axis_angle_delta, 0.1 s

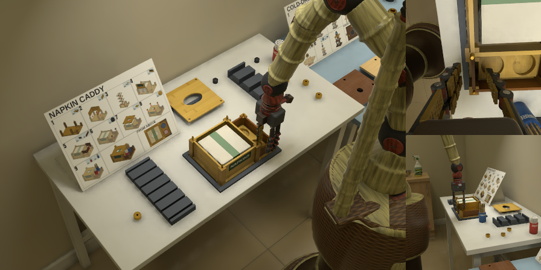R 380 210 79, 1 0 -100, 96 29 1, 44. Base. Camera -622 863 1447, 61 -25 -75, -38 -92 0

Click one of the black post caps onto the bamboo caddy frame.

position: 0.2 -0.2 5.0; rotation: 0.00 -0.07 -1.00 0.3
base: 0.0 0.0 0.0
